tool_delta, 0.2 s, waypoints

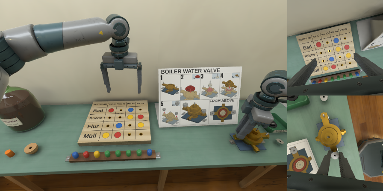R 422 490 351, 0 100 0, -37 0 -93, 26. L -90 355 488, 0 100 0, 100 0 -4, 128. Base. Camera 564, 0 62 78, 100 0 0

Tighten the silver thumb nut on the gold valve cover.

R500500500500500501490 L500500500500500500500 B500500500
